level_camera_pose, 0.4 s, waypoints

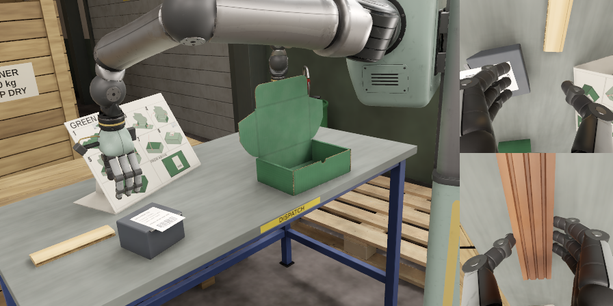R 166 455 1725, -5 100 5, 59 7 -80, 51, tips 0 -39 144, 23 30 146, 0 30 146, -23 29 146. L -303 382 950, -9 99 12, -61 -15 77, 76, tips 0 48 145, 23 -46 147, 0 -46 147, -23 -46 147. Base. Camera 541, -3 33 94, 100 8 0
R542614681495600505559507420051t500500500i500500500m500500500r500500500 L424595487491599512439485577076t500500500i500500500m500500500r500500500 B500500500

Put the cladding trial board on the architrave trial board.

R542614681495600505559507420036t500518497i500491498m500491498r500491498 L425595488491599512438485577076 B508507500
